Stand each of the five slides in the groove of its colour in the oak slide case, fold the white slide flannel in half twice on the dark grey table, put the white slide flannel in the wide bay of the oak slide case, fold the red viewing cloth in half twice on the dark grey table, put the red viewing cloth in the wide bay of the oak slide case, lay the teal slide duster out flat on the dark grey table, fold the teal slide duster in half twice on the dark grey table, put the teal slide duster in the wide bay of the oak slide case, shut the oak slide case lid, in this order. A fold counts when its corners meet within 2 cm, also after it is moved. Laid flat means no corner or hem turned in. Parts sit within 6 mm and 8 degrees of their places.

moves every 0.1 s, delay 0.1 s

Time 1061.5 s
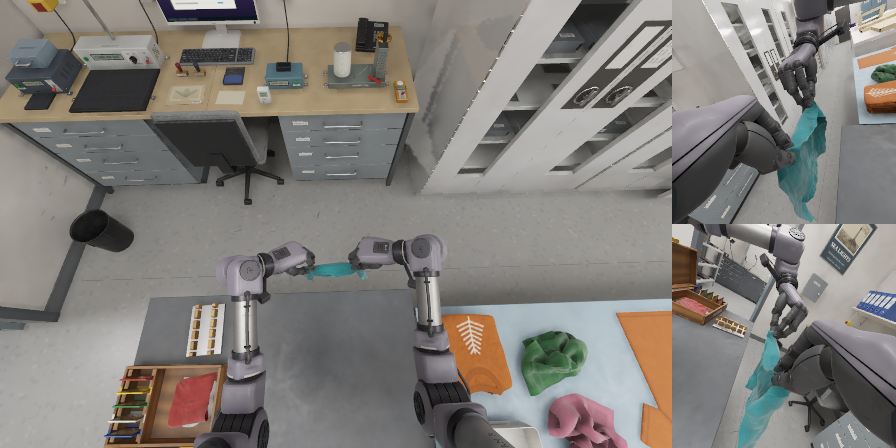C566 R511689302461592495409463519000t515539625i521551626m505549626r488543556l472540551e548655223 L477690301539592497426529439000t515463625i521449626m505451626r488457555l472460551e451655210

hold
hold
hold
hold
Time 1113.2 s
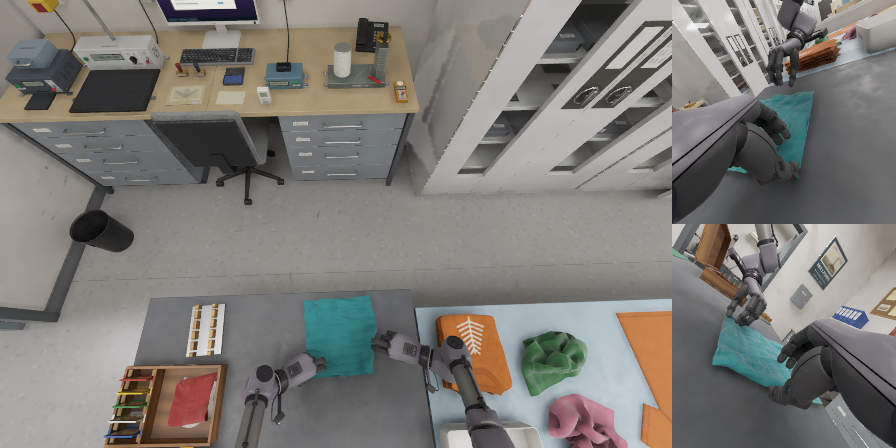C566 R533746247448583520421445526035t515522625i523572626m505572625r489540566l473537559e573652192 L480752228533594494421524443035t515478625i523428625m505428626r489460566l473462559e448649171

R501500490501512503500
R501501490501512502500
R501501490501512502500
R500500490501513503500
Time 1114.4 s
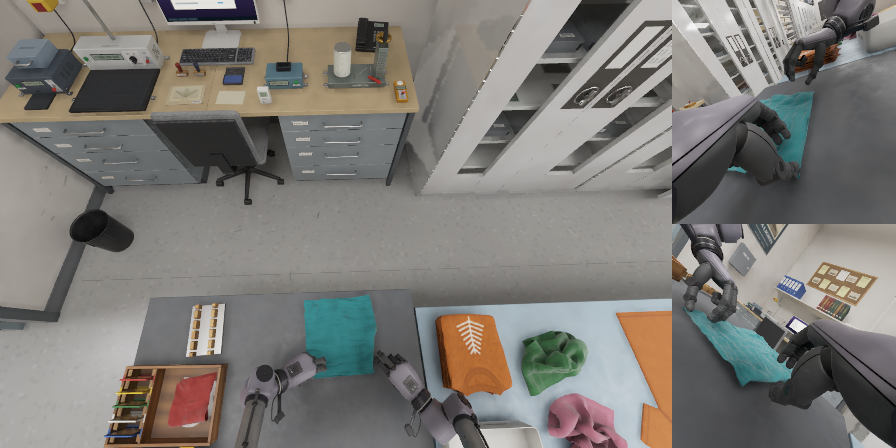C566 R534747235460577549452437561035t515522625i523572626m505572625r489540566l473537559e571648177 L480752228533594494421524443035t515478624i523428625m505428626r489460566l473462559e448649171

R499503492500511502500
R498503492500510502500 Lt499502500
R499502493501509501500
R499502494501508501500 L500501500500500500500
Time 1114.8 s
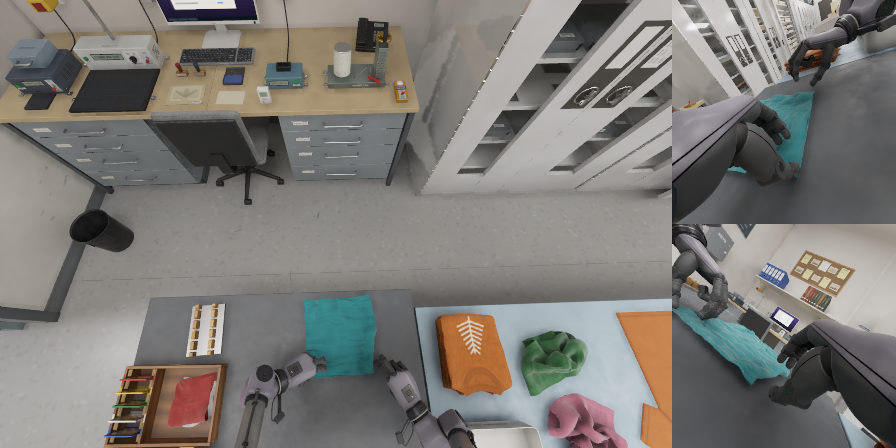C566 R534748232466576555464435567035t515522625i523572626m505572625r489540566l473537559e568649178 L480752228533594494421524443036t515479624i523428625m505428626r489460566l473462559e448649171

R500502495500507501500
R500502497
R500501499500501500500
hold
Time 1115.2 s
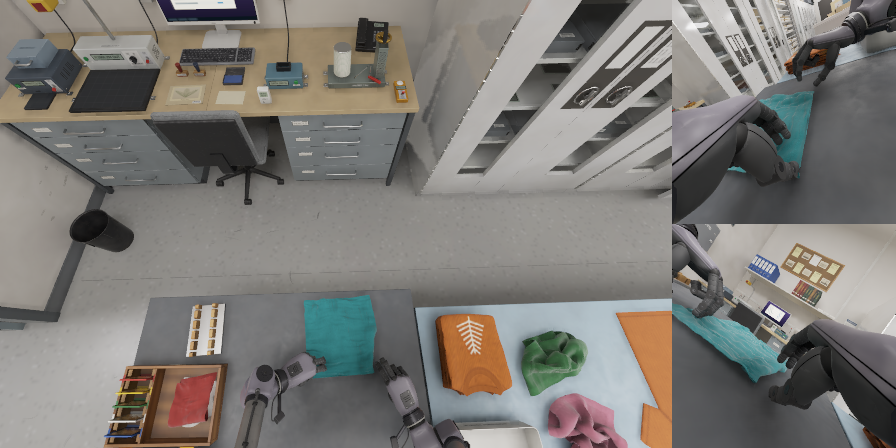C566 R534749230470576558470435570035t515522625i523572626m505572625r489540566l473537559e566650179 L480752228533594494421524443035t515478624i523428625m505428626r489460566l473462559e448649171

R500500500
Rt502508500i501507500m500507500
Rt502510500i501508500
Rt502510500i501508500m500508500
Rt501510500i501508500m500508501
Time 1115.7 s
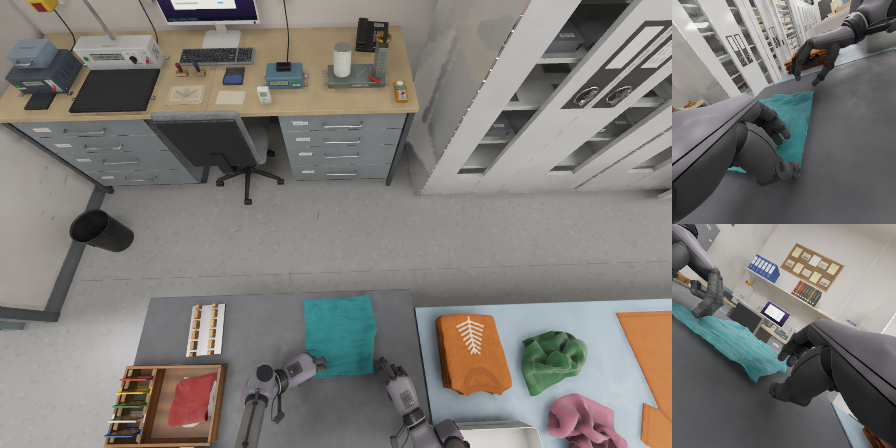C566 R534749231470575558470435570035t516528625i523578626m505578625r489540566l473537559e565650179 L480752228533594494421524443035t515478624i523428625m505428626r489460566l473462559e448649171

Rt501507500m500506500
hold
hold
Lt499503501
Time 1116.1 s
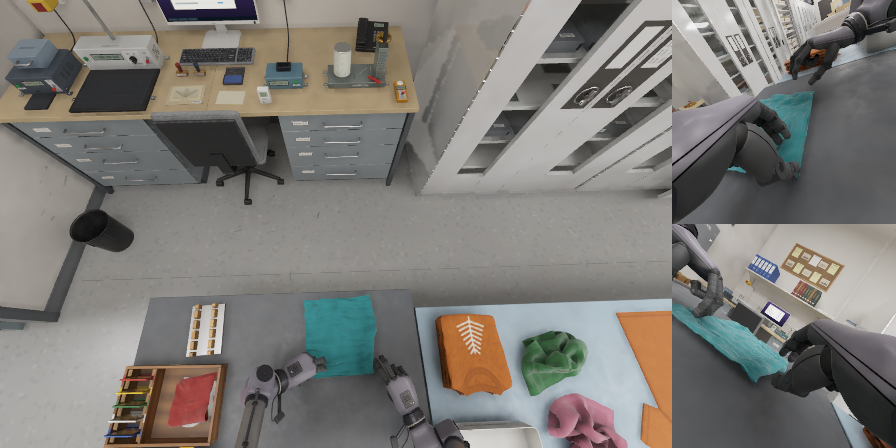C566 R534749231470575558470435569033t517538625i524585626m505585625r489540566l473537559e565650179 L480752228533594494421524443035t515478624i523428625m505428626r489460566l473462559e448649171

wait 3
R496500500499499501500
R492500500499497502500
R489500500499496503500
R488501500498496503500 L501501500
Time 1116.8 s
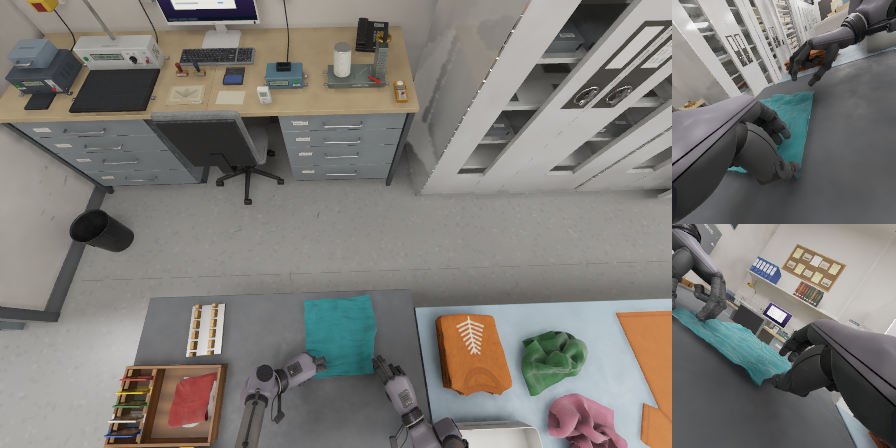C566 R532749230467575557470435569033t517538625i524585626m505585625r489540566l473537559e565650179 L480752228533594494421524443035t515478625i523428625m505428626r489460566l473462559e448649171

R489502500498496502500
R491503500498497502500
R494505500498498501500
R497507500499498501500
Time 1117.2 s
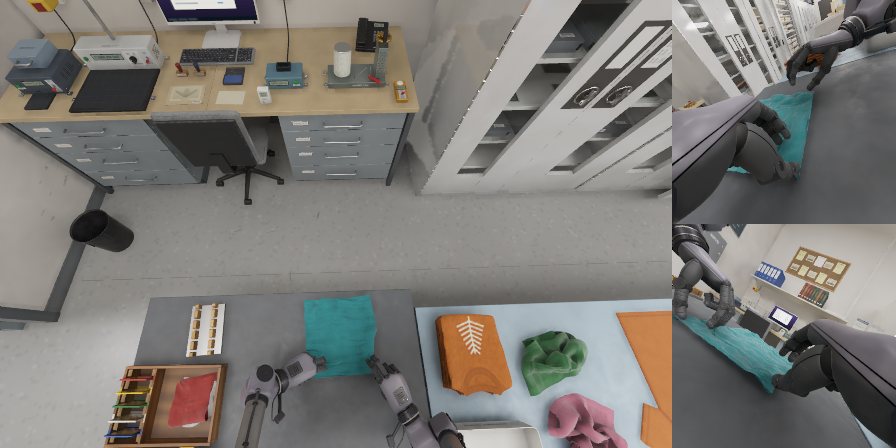C566 R527750230461576553468436570033t517538625i524585626m505585625r489540566l473537559e564650180 L480752228533594494421524443036t515479625i523428625m505428626r489460566l473462559e448649171

R499506500
R499504500 Lt499502500
R498503499
R498503500
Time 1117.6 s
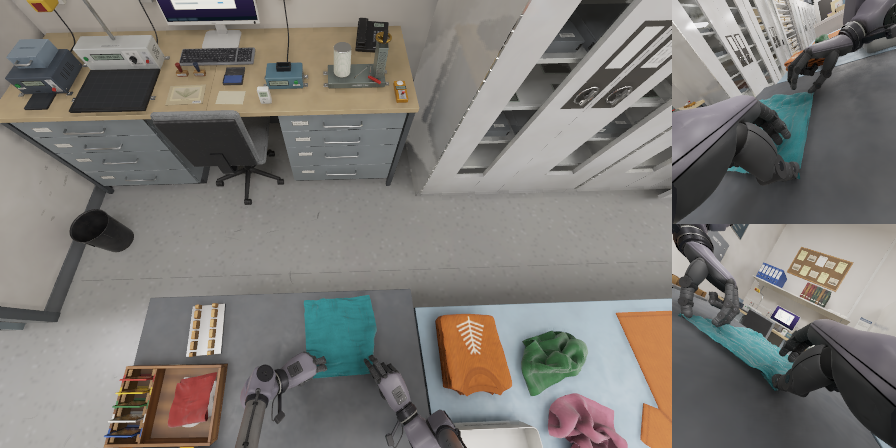C566 R526752230460576552468436569033t517538625i524585626m505585625r489540566l473537559e563652186 L480752228533594494421524443036t515479625i523428625m505428626r489460566l473462559e448649171

R497502500500499500500
R495501500499498501500 Lt499502500
R494500500
R494500500500498501500
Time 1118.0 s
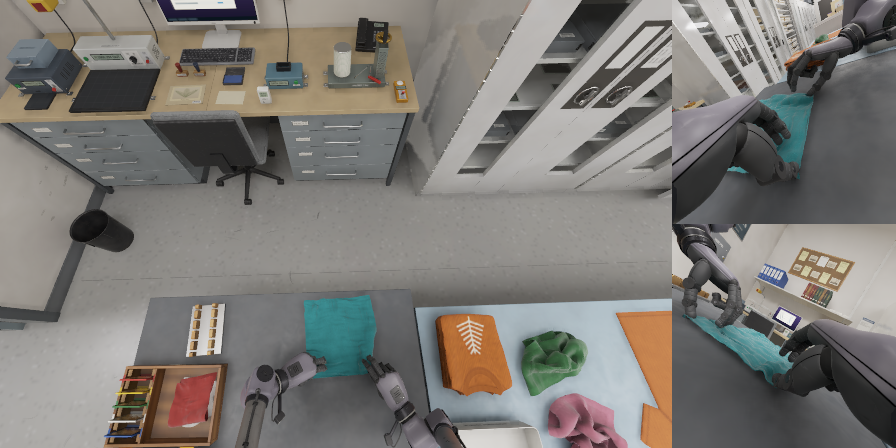C566 R525752230459576551467436569032t518539624i524585626m505585625r489540566l473537559e562653189 L480752228533594494421524443036t515479624i523428625m505428626r489460566l473462559e448649171

R494500500500498501500
R494500501499498501500
R494500500499498501500
R494500500
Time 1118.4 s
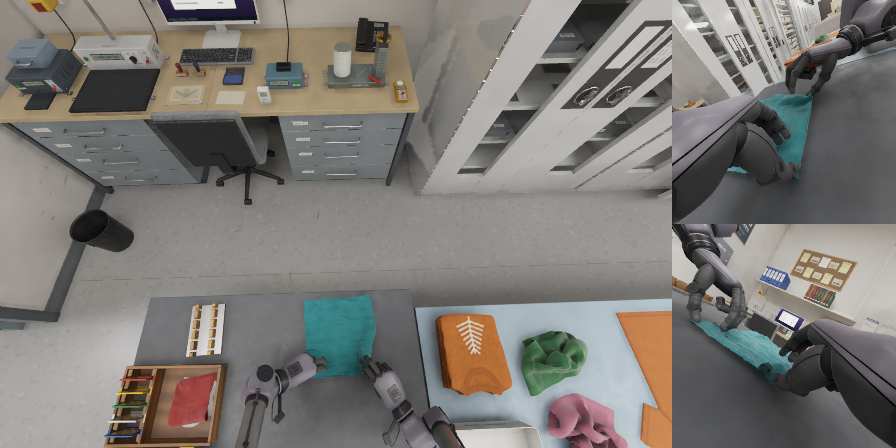C566 R522752230456576549466436569032t518539624i524585626m505585625r489540566l473537559e562653189 L480752228533594494421524443036t515479624i523428625m505428626r489460566l473462559e448649171

R494500501500499501500
R494500500500498501500
hold
hold
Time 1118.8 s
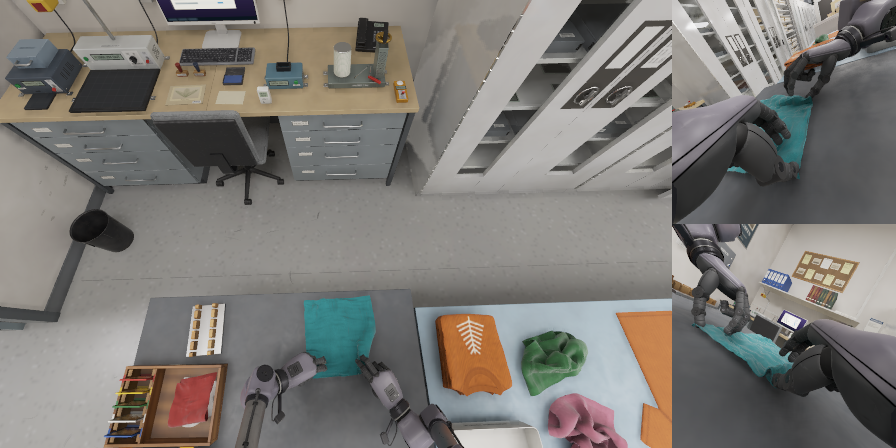C566 R519752230454575548465435568032t518539624i524585626m505585625r489540566l473537559e561653190 L480752228533594494421524443036t515479624i523428625m505428626r489460566l473462559e448649171

Lt500501500
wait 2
R501499499
R503496499
R503494497
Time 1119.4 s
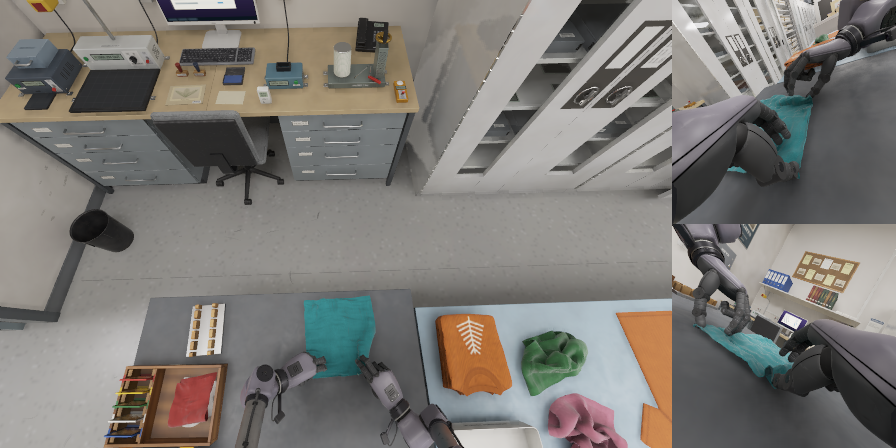C566 R520752230454575548465436568032t517538625i524585626m505585625r489540566l473537559e561653189 L480752228533594494421524443035t515479624i523428625m505428626r489460566l473462559e448649171

R503492496499499501500
R502492493
R502494491
R501498489500499500500 Lt499501501
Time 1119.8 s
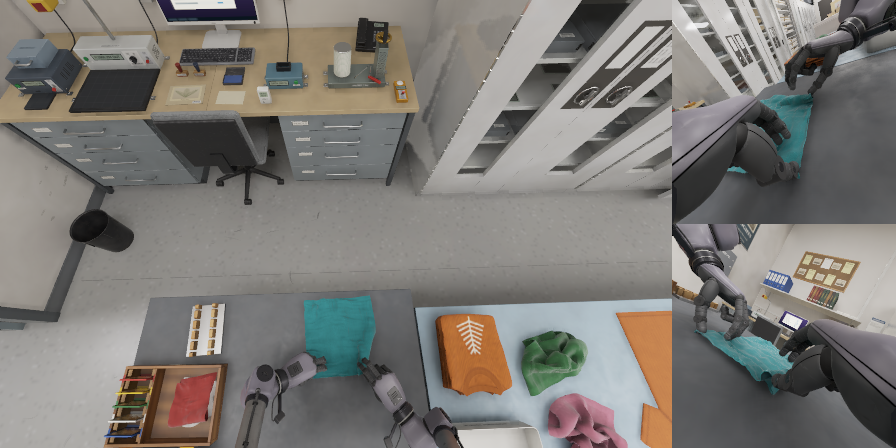C566 R521749228453575547465436568032t517538625i524585626m505585625r489540566l473537559e562651180 L480752228533594494421524443035t515479624i523428625m505428626r489460566l473462559e448649171

R502502489
R502506490500499501500
R502507492500499501500
R502504496
